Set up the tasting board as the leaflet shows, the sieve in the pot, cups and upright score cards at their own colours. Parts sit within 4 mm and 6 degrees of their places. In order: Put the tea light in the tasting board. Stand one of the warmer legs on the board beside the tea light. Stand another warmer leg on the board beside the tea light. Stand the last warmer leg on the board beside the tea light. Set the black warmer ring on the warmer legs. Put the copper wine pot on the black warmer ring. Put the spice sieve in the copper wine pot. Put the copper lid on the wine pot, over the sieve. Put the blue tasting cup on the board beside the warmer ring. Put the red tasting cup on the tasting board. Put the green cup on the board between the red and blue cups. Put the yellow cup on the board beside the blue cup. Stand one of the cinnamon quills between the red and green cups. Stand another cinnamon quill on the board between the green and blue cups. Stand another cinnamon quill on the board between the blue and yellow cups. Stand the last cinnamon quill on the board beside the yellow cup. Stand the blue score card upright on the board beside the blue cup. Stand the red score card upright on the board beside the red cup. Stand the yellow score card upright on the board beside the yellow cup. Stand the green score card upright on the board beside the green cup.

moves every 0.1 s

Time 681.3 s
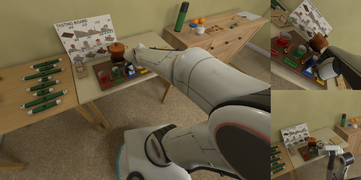C555 R491633379511598519463487592000t522558676i524577678m509564589r485561579l469559572e535531250

R500497500
R500497500
R501498500
hold
R500499500
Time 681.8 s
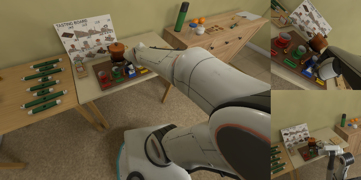C555 R491632379511598519463487592000t522558676i524577678m509564589r485561579l469559572e535531250

R500499500
hold
hold
Rt504516495
hold
hold
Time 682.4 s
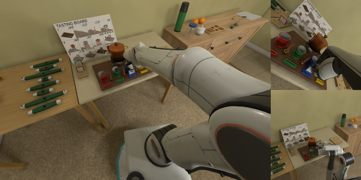C555 R491632379511598519463487592000t522558677i524576678m509564589r485561579l469559572e535531250

hold
hold
R501500500500499500500
R501501499500499499500
R501501499
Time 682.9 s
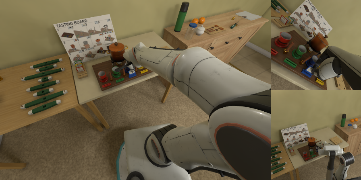C555 R491632379511598519462487591000t522558677i524577678m509564589r485561579l469559572e535531250

R500501500
R501502500
R501503500
hold
hold
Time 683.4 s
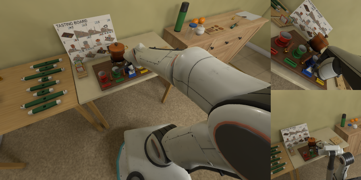C555 R491633379511598519462487592000t522558677i524577678m509564589r485561579l469559572e534531250

R500500500
hold
hold
R501500499
hold
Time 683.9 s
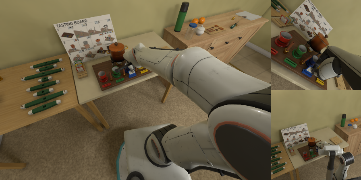C555 R491633379511598519462487592000t522558677i524577678m509564589r485561579l469559572e535531250

hold
R500498500
R500497500
R500497500
R500498500500500501500
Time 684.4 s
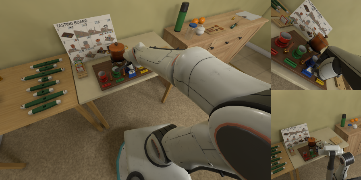C555 R491632379511598519462487591000t522558677i524577678m509564589r485561579l469559572e535531250

hold
R500499499
hold
hold
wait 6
R501500501498499499500
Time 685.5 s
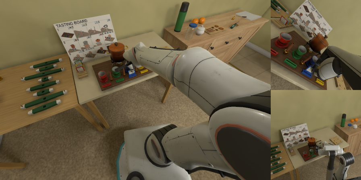C555 R491632378511598519462487592000t522558677i524577678m509564589r485561579l469559572e535531250

R501500501497498497500
R501501501
R501501500499500500500
R501502500
R500502500
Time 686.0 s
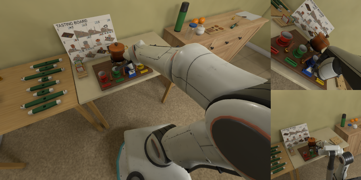C555 R491633379513598516460491591000t522558677i524577678m509564589r485561579l469559572e534531252

R500502500
hold
hold
hold
R500500499
R499501498500499499500
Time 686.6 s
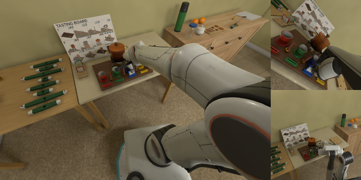C555 R491633379513598516460491591000t522558677i524577678m509564589r485561579l469559572e534531252

R499501498
R500501499500500501500
R501503500499500503500
R503504501498500505500
R505504502497500506500
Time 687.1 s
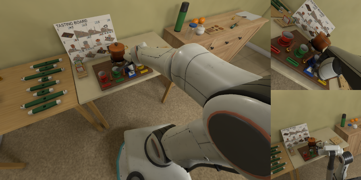C555 R491635379509599514460491591000t522558677i524577678m509564589r485561579l469559572e533531253

R506503502497500507500
R505503502497500507500
R505503502497500506500
R504502502498500505500
R502501501499500503500
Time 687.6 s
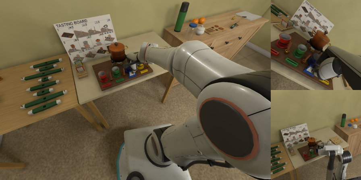C555 R493637379498600508461491592000t523558677i524576678m509564589r485561579l469559572e532530255

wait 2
Rt501510497i501490497
Rt500502499i500498499
Rt500499500i500501500
Rt500499500i500501500
Rt501498500i500502500
Rt501498500i500502500
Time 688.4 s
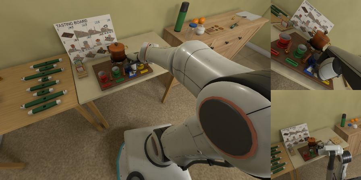C555 R493637379498600508461491592000t522555677i523578678m509564589r485561579l469559572e532530255

Rt500494500i499506500m500500503r500499502l500499502
Ri499505500m500501506r501495505l501496504
Ri499502500m500499507r500498508l501497507
Rt499499500m500498510r500499506l501499504
R501497500m500498508r500500503l501500503
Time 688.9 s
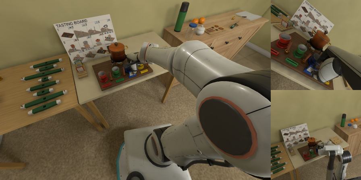C555 R493637379498600508461491592002t522550677i522583678m509563598r486557587l469556579e532530255

R501488500m500498505r500500503l501500502
R498477500m499500503r500500503l500500502
R492465500m499500503r500500503l500500502
R483461502r500500503l500500503
R469467504i500501500r500500503
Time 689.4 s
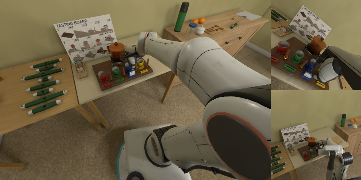C555 R490626380497600509461491592001t521550677i522583678m509562605r486557591l469556582e533531251

R458480506500500500500l501500502
R451493507
R449501507501501501500
R449505507
R450506507
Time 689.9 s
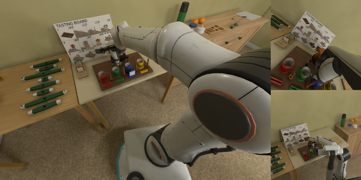C555 R463619384498600509462491592001t521550677i523583678m508562606r486557594l470555584e530530263

R449506507501500502500
R449506506
R450506506
R449506507502501501500
R450506507502501502500
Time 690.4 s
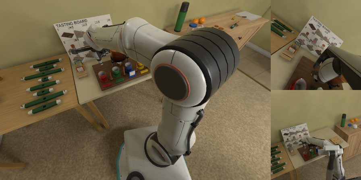C555 R437622388498599510463490592001t521550677i523583678m508562606r486557594l470555584e517532277

R449506506
R450506507
R450506507501500501500
R450505507502501502500
R453506506
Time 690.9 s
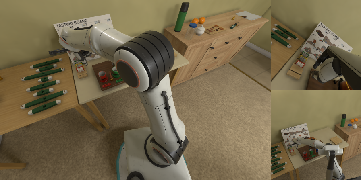C555 R406626392497599511465488593001t521550677i523583678m508562606r486557594l470555584e500540289

R460509505
R470511504501500501500
R484511502
R495509501
R501505500
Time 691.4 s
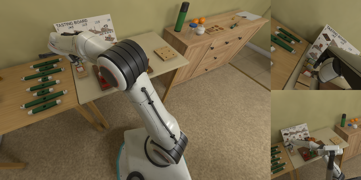C555 R392632394497599512465487593001t521550677i523583678m508562606r486557594l470555584e490547294

R502503500
hold
hold
hold
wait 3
R502498499
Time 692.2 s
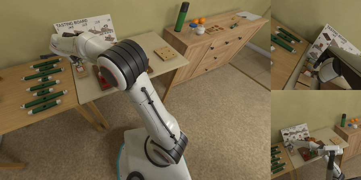C555 R392633394496599513465487593001t521550677i523583678m508562606r486557594l470555584e490547295

hold
hold
hold
R501508499
R501516498
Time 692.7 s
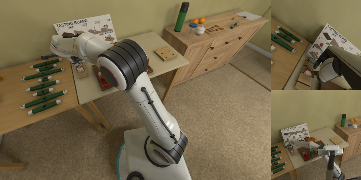C555 R392636394496599512465487593001t521550677i523583678m508562606r486557594l470555584e489547295

R501517498
R501511499
R501506499
R501503499
hold
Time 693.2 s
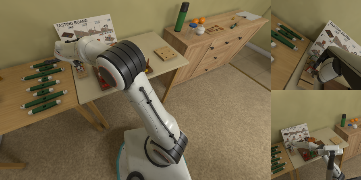C555 R392641394496599513465487593001t521550677i523583678m508562606r486557594l470555584e488548295

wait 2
Rt500506499i500496500
hold
Rt500505500i500495500
Rt500503500i501495500
Rt500503500i501495500
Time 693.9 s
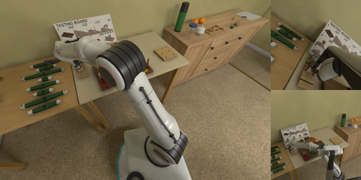C555 R392641394496599513465487593000t521555677i523579678m508562606r486557594l470555584e488548295

Rt500502499i500498499
Rt501508497i501492497m500500497r500500498l500500498
Rt501514495i502487495m501499495r500500496l501500496
Rt502515495i503485494r500500496
Rm500500495r500500496l501501496
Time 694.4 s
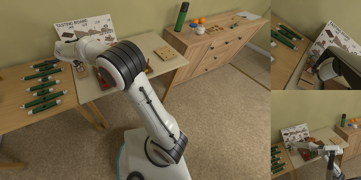C555 R392641394496599513465487593000t521557676i523576678m509561601r486557590l470556581e488548295

Rm500500495r500500496l501501496
Rm500500496r500501496
Rm500500496r500501496l500501497
R501494500m500500496r500501496l500501497
R501485499m500500496r499501496l500501497
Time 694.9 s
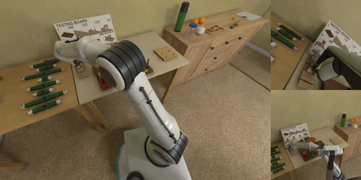C555 R392640394496599513465487593000t522557676i524576678m509561594r486558584l470557575e488548295

R503472498m500501496r499501497l500501498
R507461495
R514458490501500499500m500502498r500502498l500501499
R523461484501500498500
R532470477501500497500
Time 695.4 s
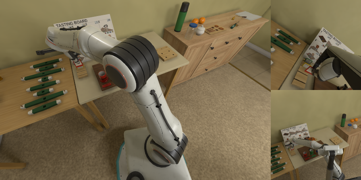C555 R396623391497599514465486593000t522557676i524576678m509563590r486559580l469559573e496542289

R538481473501500496500
R541490471501499496500
R542495470501499496500
R543496470501500496500
R543496470500500495500
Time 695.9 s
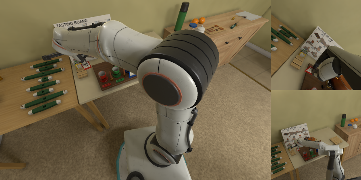C555 R417615376501598518463484592000t522557676i524576678m509564590r486560580l469559572e515532273

R543497470500500495500
R543500470500500495500
R541508471500500495500
R537520474500500495500
R528529480500500496500
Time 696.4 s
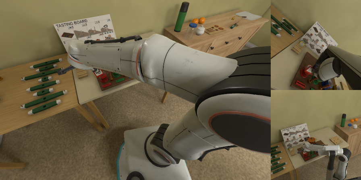C555 R442618360509597521461484591000t522557676i524576678m509564590r486560580l469559572e534530260

R517533489
R508529495
R504521498
R502511499
R501506499
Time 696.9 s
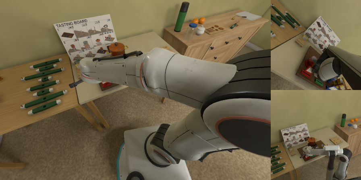C555 R447631356510597520461485591000t522557676i524576678m509564590r486560580l469559572e534530259

hold
R501500500
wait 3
Rt503515495m500500499r499501499
hold
R501500500
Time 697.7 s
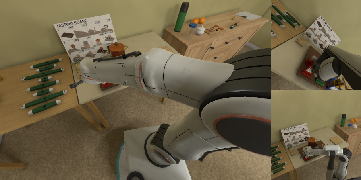C555 R447632356511597520461485591000t522558676i524576678m509564589r485560579l469559572e533530260

hold
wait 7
R501499500500501500500
R501500500499502499500
R501501500499502499500
R501502500
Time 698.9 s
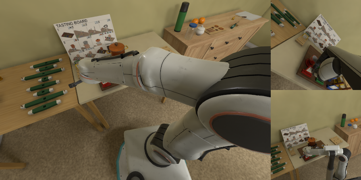C555 R447632356512597519463487592000t522558676i524576678m509564589r485560579l469559572e533530260

hold
R501502500
R501502500
R501502499
R501499499
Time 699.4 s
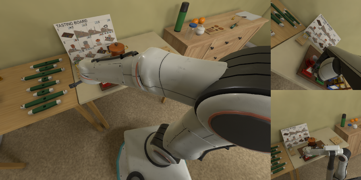C555 R447633356512597519463486592000t522558676i524576678m509564589r485560579l469559572e532530261

R501499500
hold
hold
hold
hold
R501498499
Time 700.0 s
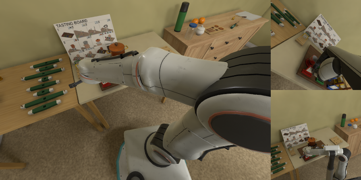C555 R447633357512597519463487592000t522558676i524576678m509564589r485560579l469559572e532530261

R501497499
R500497500
R500498500
hold
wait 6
R501499500499500500500
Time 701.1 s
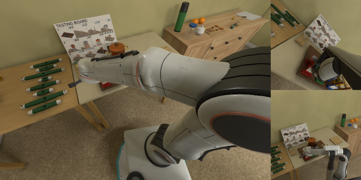C555 R447632356512597519463487592000t522558676i524576678m509564589r485560579l469559572e533530260

hold
R501500500499500499500
R501501500
R501501500
R501502500
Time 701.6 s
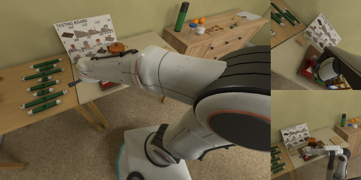C555 R447632356513598518463488592000t522558676i524576678m509564589r485560579l469559572e532530261

R501502500
R501501500
hold
R501501499
hold
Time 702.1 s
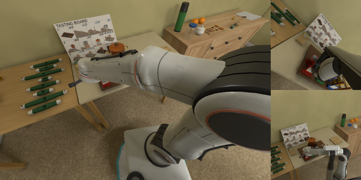C555 R447633356513598518463488592000t522558676i524576678m509564589r485560579l469559572e532530261

hold
R501499500
R501497500
R501496500
R501496500500500501500
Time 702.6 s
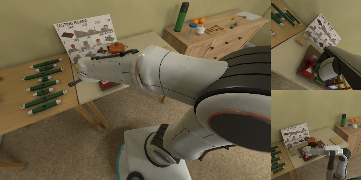C555 R447632356513598518463488592000t522558676i524576678m509564589r485560579l469559572e532530261

hold
hold
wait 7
R500500500
R500501500
R500502500t504514495
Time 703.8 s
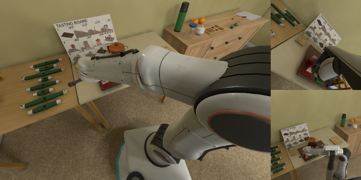C555 R446632356512598518463488592000t522558676i524576678m509564589r485560579l469559572e532530261

R501502500
R501502500
hold
R501501499
hold
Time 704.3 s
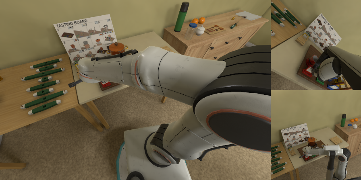C555 R446633356512598518463488592000t523558676i524576678m509564589r485560579l469559572e532530261

R501499500
hold
hold
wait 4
R501500500
R501501499499500500500
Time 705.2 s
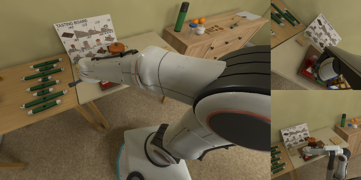C555 R447633356512598517463488592000t523558676i524576678m509564589r485560579l469559572e532530261

R501502499
hold
R501499500
hold
hold
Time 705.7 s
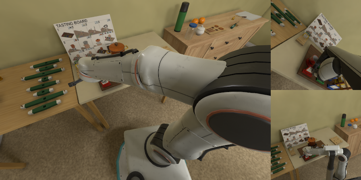C555 R447633356512598517463489592000t523558676i524576678m509564589r485560579l469559572e532530261

R501500500
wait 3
R500500500501500500500
R499501499
R499502499
R500502499
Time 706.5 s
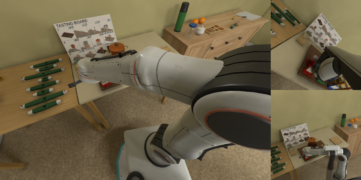C555 R446633356513598518463488592000t523558676i524576678m509564589r485560579l469559572e531530261

R502503500499499503500
R504503501497499506500
R506503502496500507500
R506503502497500507500
R506503503497500507500
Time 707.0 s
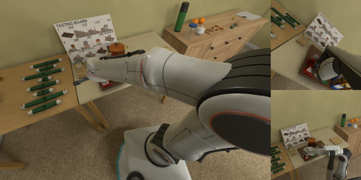C555 R447636356503599513463489592000t523558676i524576678m509564589r485560579l469559572e533530259

R505503502497501506500
R504502501498501504500
hold
hold
hold
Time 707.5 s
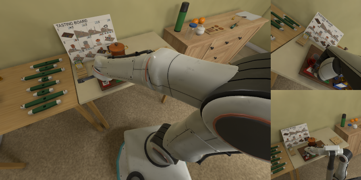C555 R448637357497599510465490593000t523558676i524576678m509564589r485560579l469559572e534530258

Rt502507498i501493498
Rt501500500i500499500
Rt500499500i500501500
Rt500498500i500501500
Rt500498500i500502500
Rt500498500i499503500
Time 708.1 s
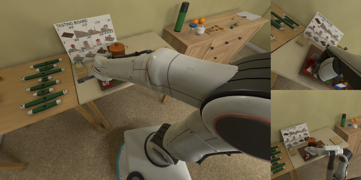C555 R448637357498600510465490593000t522555676i524578678m509564589r485560579l469559572e534530258

Rt500498500
Rt500497500i499503500m500500503r500498503l500499502
Rt499497500m500498510r500497509l501497507
Ri499502500m500500508r501500507l500498505
R500494500t499498500m500500504r500499504l502497505
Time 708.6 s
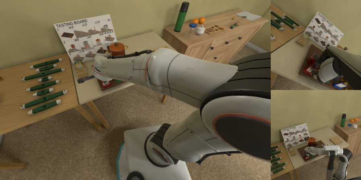C555 R448637357498600510465490593000t522551676i523582678m509562597r486558587l469557578e534530258

R500484500m500498506r500500503l501498504
R495474505
R484469513m499499505r500500503l500500503
R473475521500499500500m499501503r500500503
R463488528r500500503l501501502
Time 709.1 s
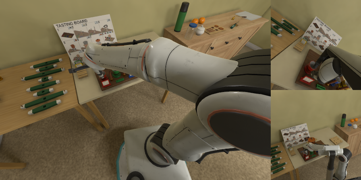C555 R441625363497599510464490593001t521550676i522583678m509561604r486558591l470555583e531530261

R459499532501500501500r500499502
R457503533
R458503532l500500501
R459503532502500501500
R458502533
